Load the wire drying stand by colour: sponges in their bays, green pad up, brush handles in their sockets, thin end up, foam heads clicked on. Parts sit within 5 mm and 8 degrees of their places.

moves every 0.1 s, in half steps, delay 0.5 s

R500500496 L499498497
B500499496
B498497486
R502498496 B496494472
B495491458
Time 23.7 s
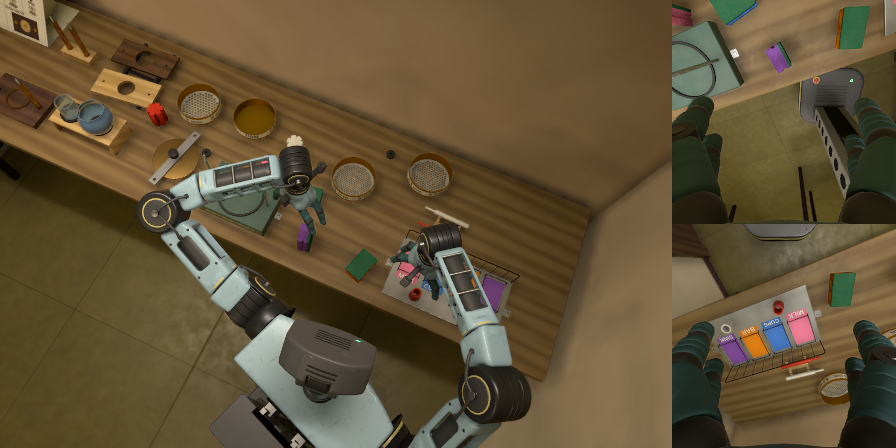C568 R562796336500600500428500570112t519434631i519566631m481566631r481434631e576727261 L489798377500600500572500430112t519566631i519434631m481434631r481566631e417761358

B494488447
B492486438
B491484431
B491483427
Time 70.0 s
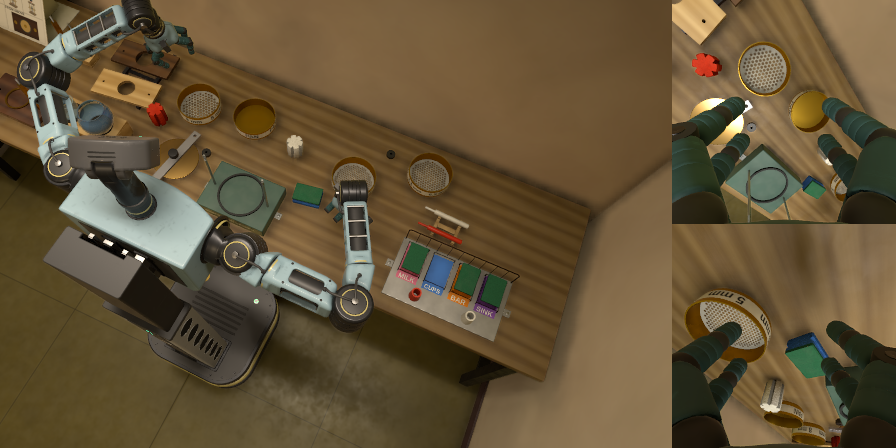C568 R519847405495596528430517431070t518457631i519543631m481543631r481457631e520786313 L399794495512596527587477543063t519539631i519460631m481460631r481540631e326773455

R439520540484466492500
R444526536485470493500
R459532527489478495500
R471536515493484497500
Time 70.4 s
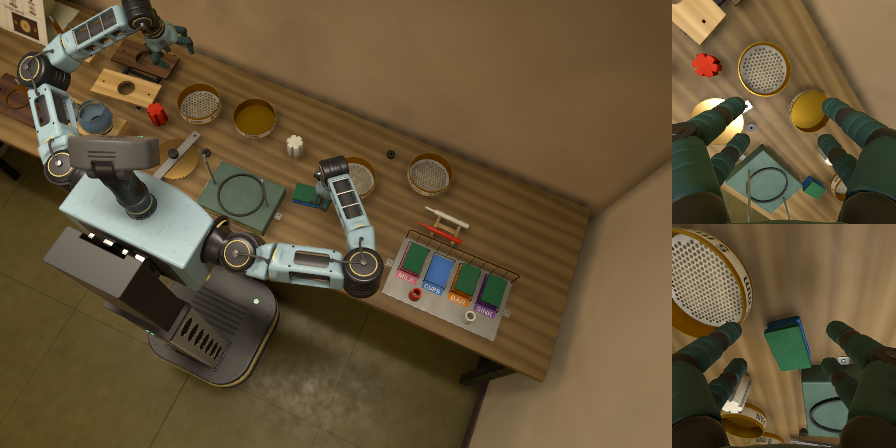C568 R506849413495599514450510414070t518457631i519543631m481543631r481457631e526778332 L399794495512596527587477543063t519539631i519460631m481460631r481540631e326773455

R486526507
hold
R498504499
hold
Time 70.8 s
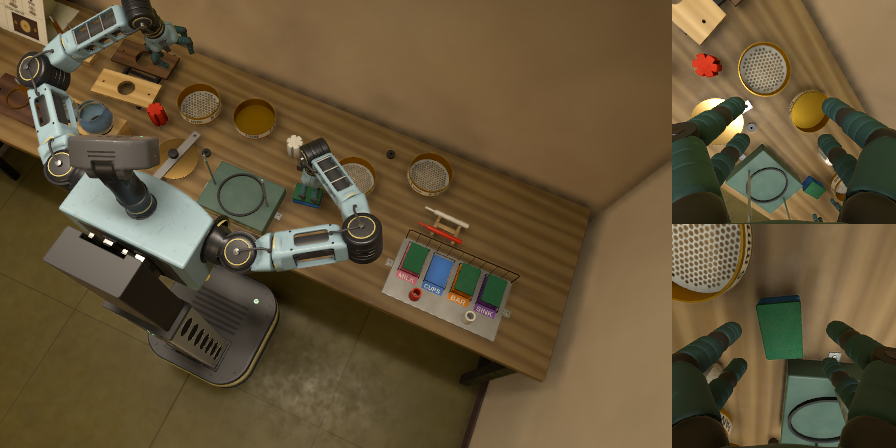C568 R496852420498600503468503405070t518457631i519543631m481543631r481457631e526774351 L399794495512596527587477543063t519539631i519460631m481460631r481540631e326773455

hold
hold
R498516499
R498532499
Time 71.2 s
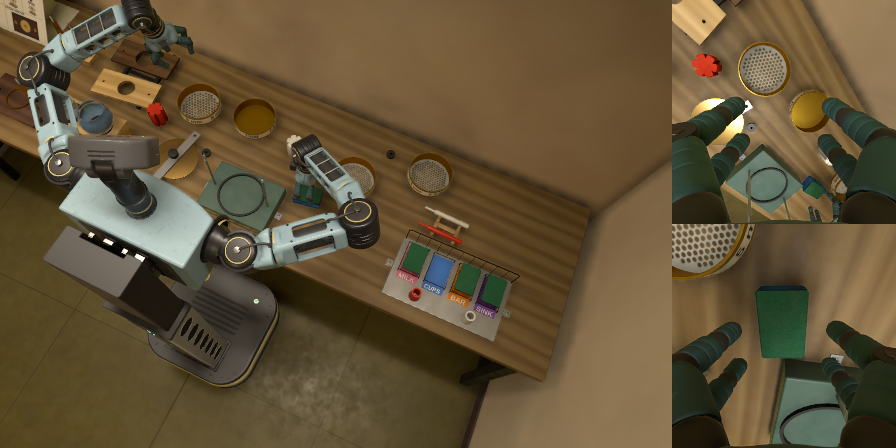C568 R493857422500600500475500403070t518457631i519543631m481543631r481457631e524775358 L399794495512596527587477543063t519539631i519460631m481460631r481540631e326773455

R498554499
R497564501t500505500i500495500m500495500r500505500
R498564499
R498552499
R501532498t500504500i500495500m500494500r500506500
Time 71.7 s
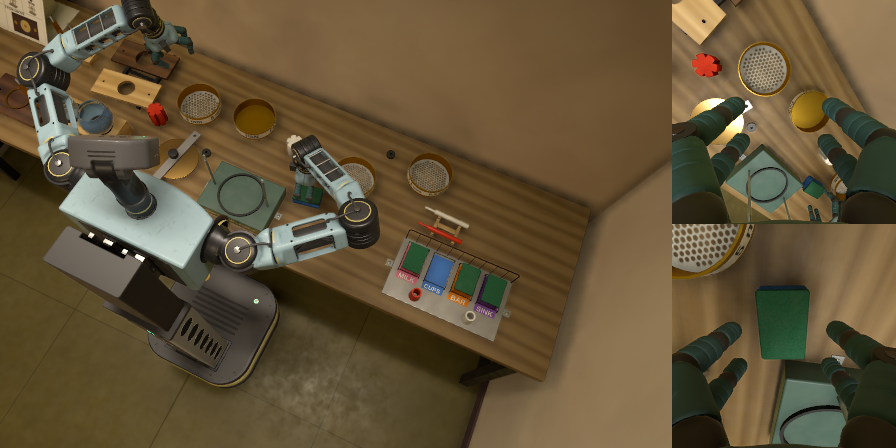C568 R493858422500600500475500403070t518457631i519543631m481543631r481457631e524775358 L399794495512596527587477543063t519539631i519460631m481460631r481540631e326773455

Rt500501500i500499500m500499500r500501500
R499504497
Rt500505500i500495500m500495500r500505500
Rr500505500
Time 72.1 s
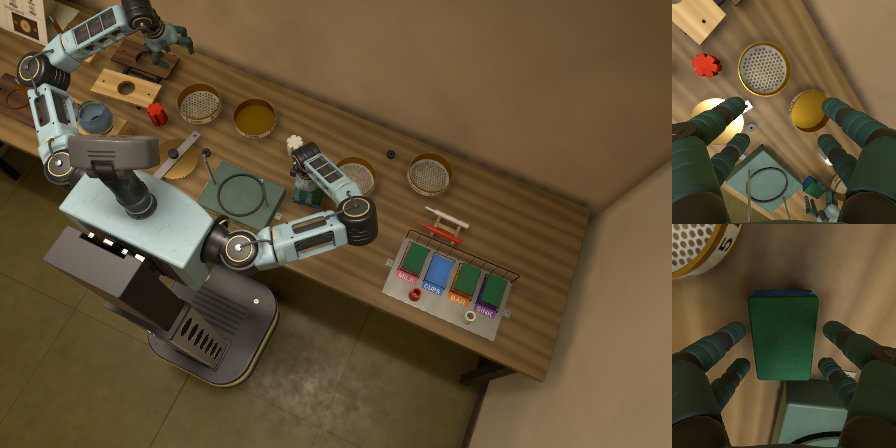C568 R492868423500600500475500403062t518461631i519539631m481539631r481461631e524779361 L399794495512596527587477543063t519539631i519460631m481460631r481540631e326773455

Rt500505500
Rt500502500m500497500
Rt500505499i500492499m500492499r500509499
Rt500509499i500486498m500486498r500514498
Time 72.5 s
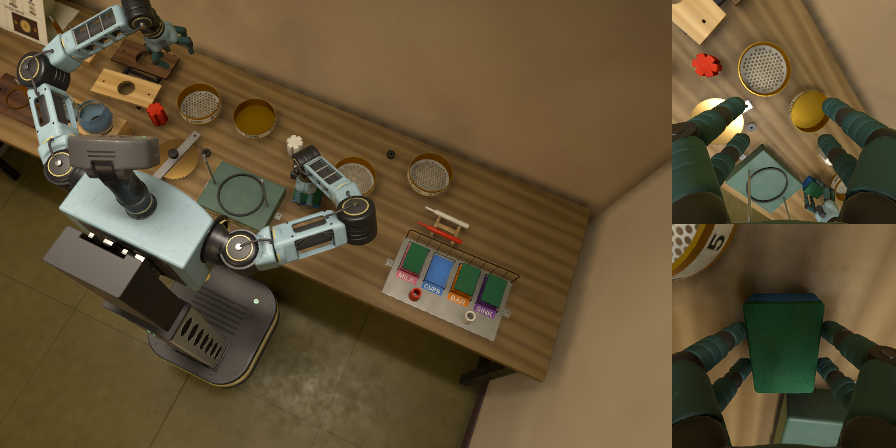C568 R492871423500600500475500403058t518463631i519537631m481537631r481463631e524781362 L399794495512596527587477543063t519539631i519460631m481460631r481540631e326773455

R499496497t500510498i500485497m500485497r500515497
R499484497t500510498i500486497m500485497r500514497
R500466500t500507499i500490498m500490498r500510498e500482496
R500440500t500504500i500494499m500494499r500507499e501470489
R498418499i500496500m500496500r500504500e502464481
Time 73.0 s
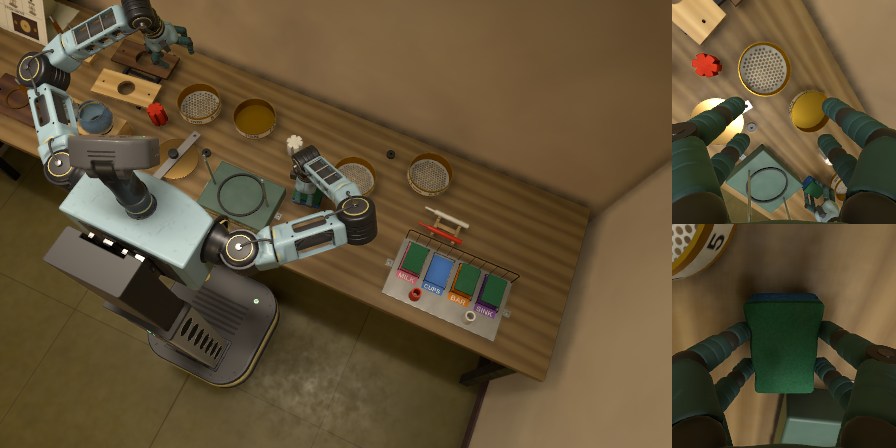C568 R492871423500600500475500403050t518468631i519533631m481533631r481467631e524781362 L399794495512596527587477543063t519539631i519460631m481460631r481540631e326773455

R499402497t500502500i500497500m500497500r500503500
R499398497t500502500i500498500m500497500r500503500
R499404497m500497500r500503500
R499418497t500502500i500498500m500498500r500503500
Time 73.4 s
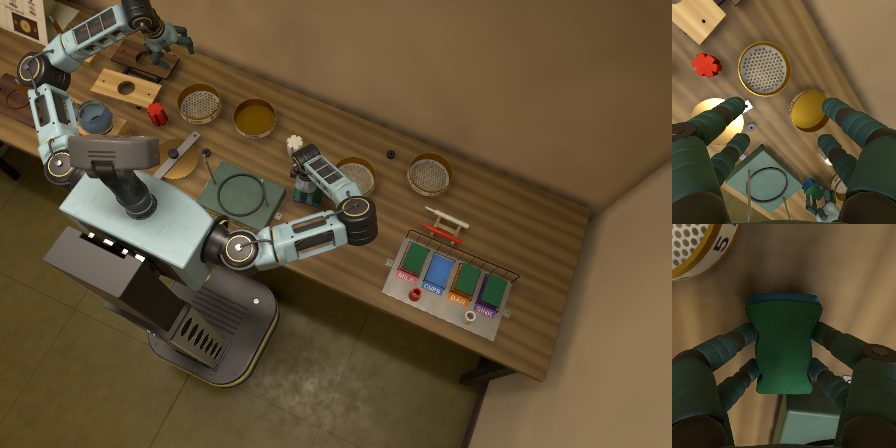C568 R492868423500600500475500403038t518473630i519527630m481527630r481473630e524780362 L399794495512596527587477543063t519539631i519460631m481460631r481540631e326773455

R499446497t500502500r500503500
hold
Rt500502500r500503499
Ri500497499m500497499
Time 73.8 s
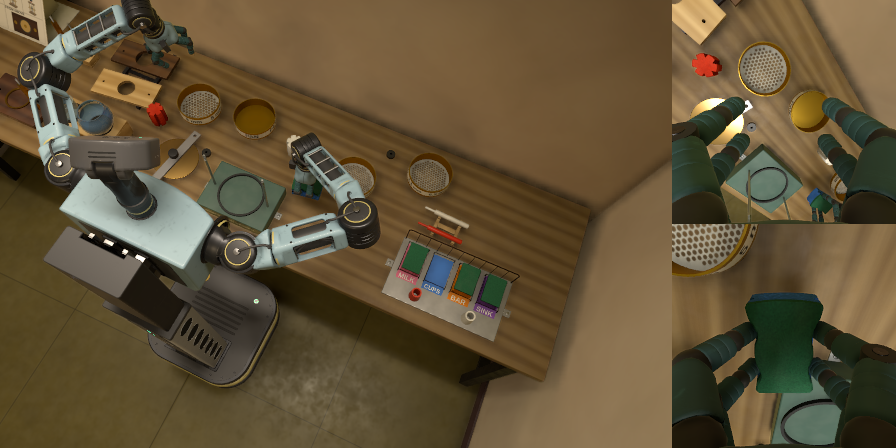C568 R492853423500600501475501403041t518472631i519529631m481529631r481471631e524774357 L399794495512596527587477543063t519539631i519460631m481460631r481540631e326773455

Rr500503499
hold
hold
hold
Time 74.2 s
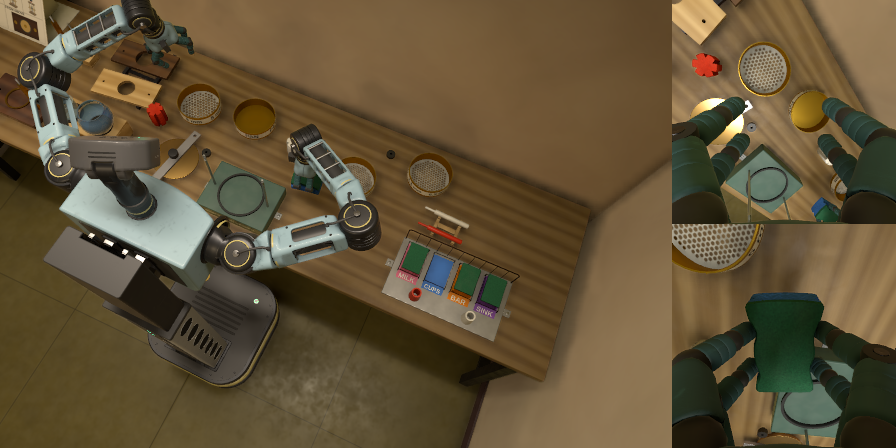C568 R492844423500600500475500403044t518471631i519531632m481530632r481470632e524771355 L399794495512596527587477543063t519539631i519460631m481460631r481540631e326773455

hold
R501500498
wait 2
B499498501
B497493503
R499500497 B494484506
B490475510
B486468513
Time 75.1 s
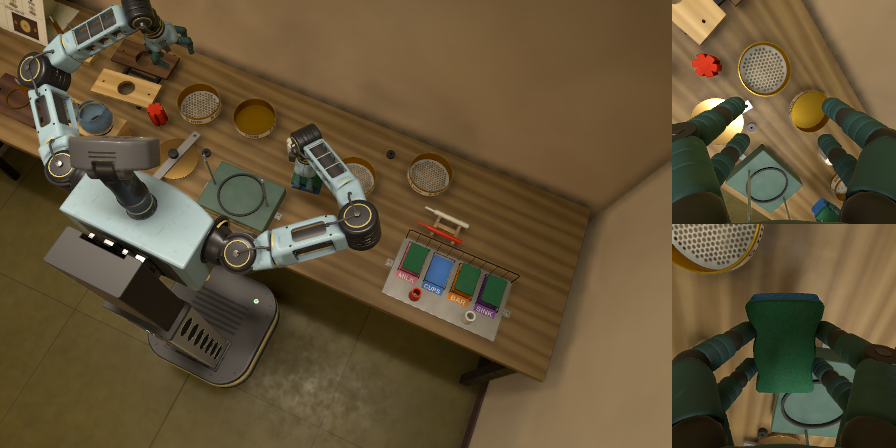C568 R493844423500600500475500403045t518470631i519532631m481532631r481469631e524771355 L399794495512596527587477543063t519539631i519460631m481460631r481540631e326773455

B484461516
B482454518
B479448521
B477443523
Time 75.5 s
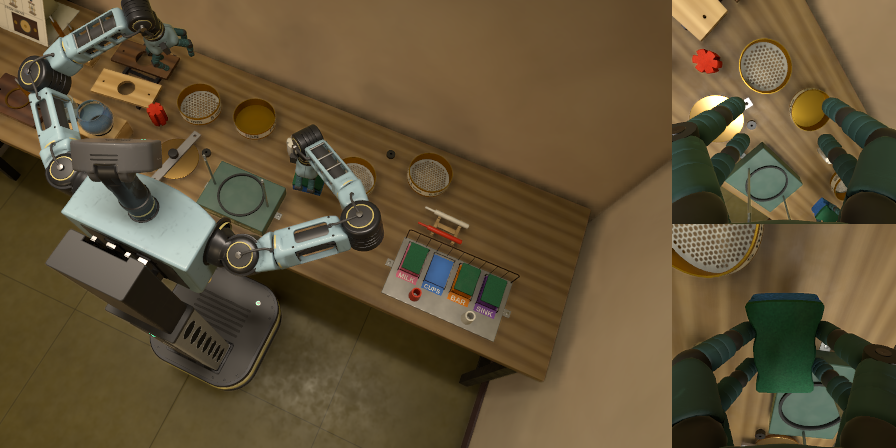C568 R494844421500600500476500403045t518470631i519532631m481532631r481469631e527771354 L399795492512596526586477544063t519539631i519460631m481460631r481540631e328773452

B476440525
B475437525
B474435526
B474435527
